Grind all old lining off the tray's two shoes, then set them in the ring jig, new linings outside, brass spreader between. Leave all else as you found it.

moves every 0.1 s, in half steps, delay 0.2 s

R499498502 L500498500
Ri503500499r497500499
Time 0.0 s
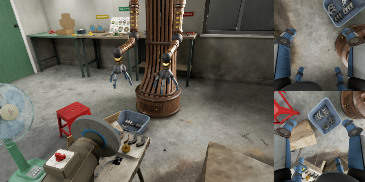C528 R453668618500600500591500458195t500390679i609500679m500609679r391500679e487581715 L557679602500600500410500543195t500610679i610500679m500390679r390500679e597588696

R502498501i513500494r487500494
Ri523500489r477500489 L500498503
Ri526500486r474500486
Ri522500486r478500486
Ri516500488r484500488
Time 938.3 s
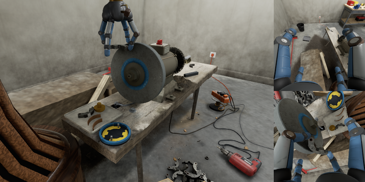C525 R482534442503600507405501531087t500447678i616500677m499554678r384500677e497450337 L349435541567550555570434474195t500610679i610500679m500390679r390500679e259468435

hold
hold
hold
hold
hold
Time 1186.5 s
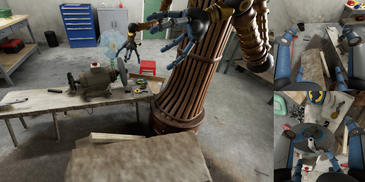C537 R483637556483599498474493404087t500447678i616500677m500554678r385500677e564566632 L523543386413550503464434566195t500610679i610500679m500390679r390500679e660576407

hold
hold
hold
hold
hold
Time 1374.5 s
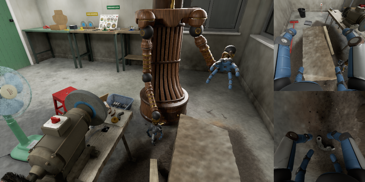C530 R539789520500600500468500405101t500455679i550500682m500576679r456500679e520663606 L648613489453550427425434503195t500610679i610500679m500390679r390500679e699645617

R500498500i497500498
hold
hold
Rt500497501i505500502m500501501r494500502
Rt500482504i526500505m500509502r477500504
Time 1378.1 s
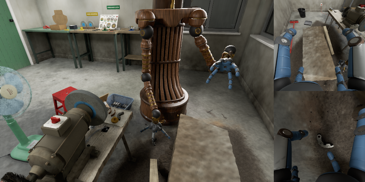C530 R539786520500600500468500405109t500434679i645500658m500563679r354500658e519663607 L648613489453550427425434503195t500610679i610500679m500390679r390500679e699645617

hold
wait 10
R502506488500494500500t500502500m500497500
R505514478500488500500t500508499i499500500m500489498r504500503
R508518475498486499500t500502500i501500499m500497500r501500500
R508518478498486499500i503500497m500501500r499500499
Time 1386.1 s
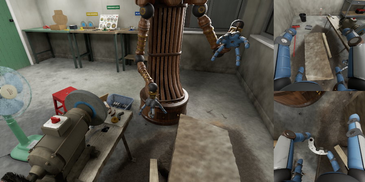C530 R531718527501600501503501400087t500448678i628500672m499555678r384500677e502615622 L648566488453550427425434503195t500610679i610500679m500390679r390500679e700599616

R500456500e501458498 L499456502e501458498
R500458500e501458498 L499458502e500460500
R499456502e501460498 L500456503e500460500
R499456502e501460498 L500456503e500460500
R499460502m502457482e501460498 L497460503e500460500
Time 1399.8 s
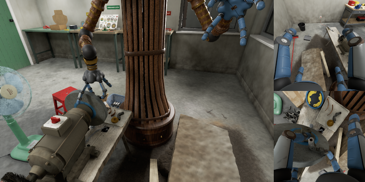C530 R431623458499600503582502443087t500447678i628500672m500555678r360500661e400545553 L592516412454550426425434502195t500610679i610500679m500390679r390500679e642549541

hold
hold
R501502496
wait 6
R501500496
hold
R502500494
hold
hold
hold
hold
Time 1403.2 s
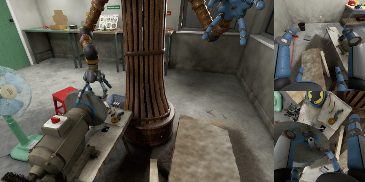C530 R431623458498600499583501444087t500447678i628500672m502555678r360500661e400545554 L592516412454550426425434502195t500610679i610500679m500390679r390500679e642549541

hold
R503500497
hold
hold
R501500496503500500500
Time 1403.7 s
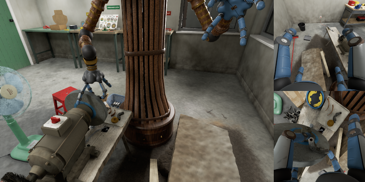C530 R431623458499600503583503444087t500447678i628500672m502554678r360500661e400545553 L592516412454550426425434502195t500610679i610500679m500390679r390500679e642549541

R502498494506500499500
R502498494504500498500
hold
hold
hold
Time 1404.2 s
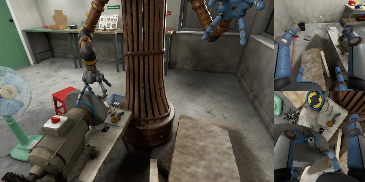C530 R431623458500600506583504444087t500447678i628500672m503554678r360500661e401546551 L592516412454550426425434502195t500610679i610500679m500390679r390500679e642549541

hold
R501500496503502500500
R501498496506502499500
hold
hold
hold
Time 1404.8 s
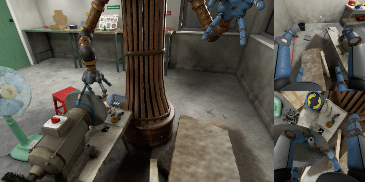C530 R431622458500600509582505443087t500447678i628500672m503554678r360500661e401546549 L592516412454550426425434502195t500610679i610500679m500390679r390500679e642549541

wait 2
R502502504493500502500
R507502511487500503500
R512496510490500502500
R515490504
R511492499
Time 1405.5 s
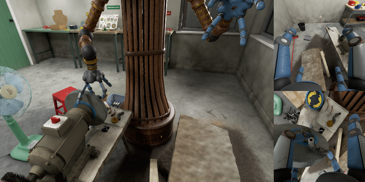C530 R432622459499600502582502443087t500447678i628500672m500554678r360500661e400545554 L592516412454550426425434502195t500610679i610500679m500390679r390500679e642549541

hold
hold
hold
R527474499497498500500
R544446497496496502500e492492504
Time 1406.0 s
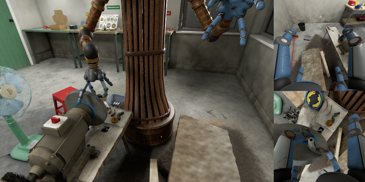C530 R433621459499600502582502443087t500447678i628500672m499554678r360500661e401545554 L592516412454550426425434502195t500610679i610500679m500390679r390500679e642549541

R509434489501482498500e473482486
R454434477511468496500
R411438466516458493500
R399448456519458490500
R415472433518470491500
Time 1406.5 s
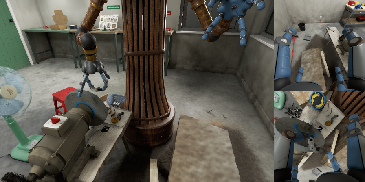C530 R428604456501600507593502462087t500447678i628500672m499554678r360500661e393541546 L592516412454550426425434502195t500610679i610500679m500390679r390500679e642549541

R443496412516484493500e466470400
R465512401514494496500
R472520402511498499500
R481532425507500501500
R488540454504502501500
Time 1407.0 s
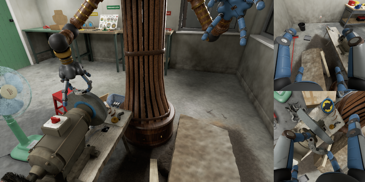C530 R412603434506597524598499478087t500447678i628500672m499554678r360500661e385532517 L592516412454550426425434502195t500610679i610500679m500390679r390500679e642549541

R496538476
R503530484
R507520482
R509508474
R504502470
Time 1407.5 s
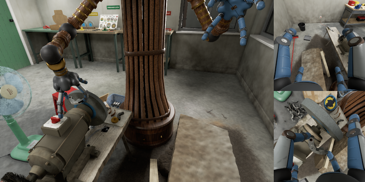C530 R411611426506596526597500477087t500447678i628500672m499554678r361500661e387532508 L592516412454550426425434502195t500610679i610500679m500390679r390500679e642549541

R497502469
R489502470r490502493
R480502471r487502492
R481498476r487500491
R486490486r489497493
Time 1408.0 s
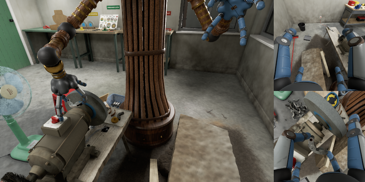C530 R408611418506596526597500477087t500447678i628500672m499554678r365503665e388530501 L592516412454550426425434502195t500610679i610500679m500390679r390500679e642549541

R488474495r492495494
R484462500
R467474512r502500501
R451494522
R462502518r503502502
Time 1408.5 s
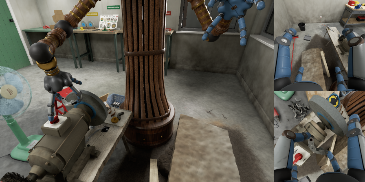C530 R403605418506597525597500477087t500447678i628500672m499554678r357498659e384526501 L592516412454550426425434502195t500610679i610500679m500390679r390500679e642549541

R488502505
hold
hold
hold
hold
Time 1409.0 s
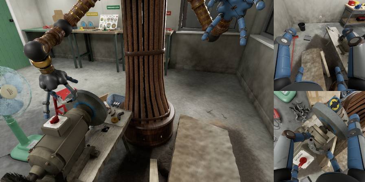C530 R398605420506597525597500477087t500447678i628500672m499554678r360500661e383526504 L592516412454550426425434502195t500610679i610500679m500390679r390500679e642549541

hold
hold
hold
hold
hold
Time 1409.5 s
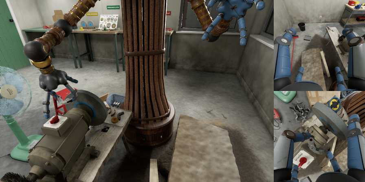C530 R398605420506597525597500477087t500447678i628500672m499554678r360500661e383526504 L592516412454550426425434502195t500610679i610500679m500390679r390500679e642549541

hold
R501518498
R503532497
R508530494e513514500
R512520489
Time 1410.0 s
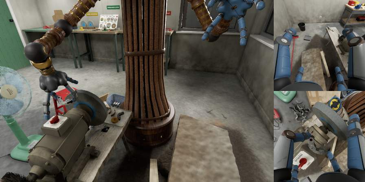C530 R398608420506597525597500477087t500447678i628500672m499554678r360500661e383526504 L592516412454550426425434502195t500610679i610500679m500390679r390500679e642549541

R518510484
R522502482
R530500486r500503500
R533502491r499508499
R537502496
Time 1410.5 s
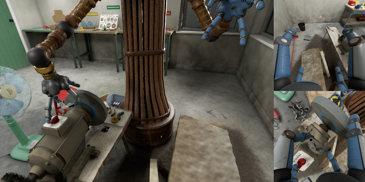C530 R402611418506597525597501475087t500447678i628500672m499554678r363494662e386528501 L591516412454550426425434502195t500610679i610500679m500390679r390500679e642549541

R540500502r498510499
R537496505
R525490508
R509472502r501499500
R498454496
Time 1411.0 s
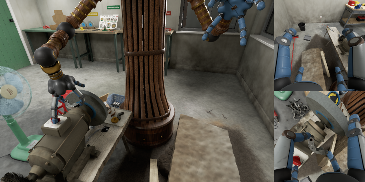C530 R409610418506597525597500476087t500447678i628500672m499554678r360502661e388530501 L592516412454550426425434502195t500610679i610500679m500390679r390500679e642549542

R497466495r501497500
R500490497500498500500r499499500
hold
hold
R503500500
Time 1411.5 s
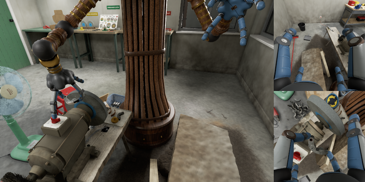C530 R408603418506597525597500478087t500447678i628500672m499554678r360500661e386528501 L592516412454550426425434502195t500610679i610500679m500390679r390500679e642549541

hold
R508496528497500500500e478492536
R520490573493500502500e449474580
R527486608490500502500e447480617
R532484622489500501500e469498635
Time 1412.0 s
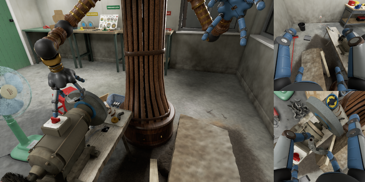C530 R410602425505597522597500478087t500447678i628500672m499554678r360500661e381525508 L592516412454550426425434502195t500610679i610500679m500390679r390500679e642549541

R540490616490504502500e490512634
R557506601489514504500
R573524581486522507500
R590538554486532507500
R590550533486538507500
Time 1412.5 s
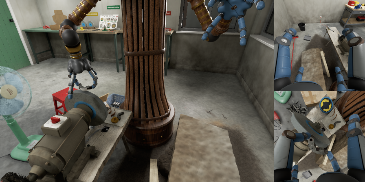C530 R425603455501600507594502466087t500447678i628500672m499554678r360500661e381530541 L592516412454550426425434502195t500610679i610500679m500390679r390500679e642549541

R577558522488536505500
R546558517491526505500
R502554510495514503500
R472548503e490486525
R466538500
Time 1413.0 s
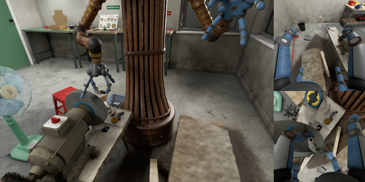C530 R437617459497600498583502444087t500447678i628500672m499554678r360500661e393540551 L592516412454550426425434502195t500610679i610500679m500390679r390500679e642549541

R476526498
hold
R498502499
hold
hold
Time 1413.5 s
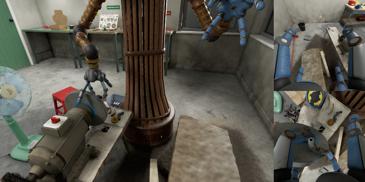C530 R432623460497600498583501444087t500447678i628500672m499554678r360500661e391538553 L592516412454550426425434502195t500610679i610500679m500390679r390500679e642549541

hold
hold
hold
hold
hold
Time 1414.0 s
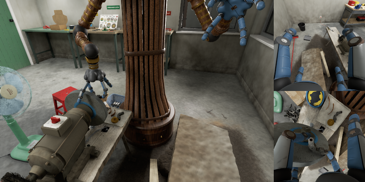C530 R431623460497600498583501444087t500447678i628500672m499554678r360500661e391538553 L592516412454550426425434502195t500610679i610500679m500390679r390500679e642549541

hold
hold
hold
hold
hold
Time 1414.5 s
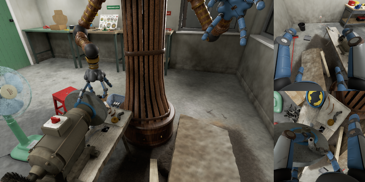C530 R432623460497600498583501444087t500447678i628500672m499554678r360500661e391538553 L592516412454550426425434502195t500610679i610500679m500390679r390500679e642549541

hold
hold
hold
hold
hold
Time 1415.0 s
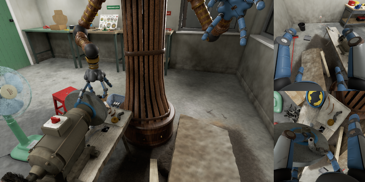C530 R432623460497600498583501444087t500447678i628500672m499554678r360500661e391538553 L592516412454550426425434502195t500610679i610500679m500390679r390500679e642549541

hold
hold
hold
hold
hold
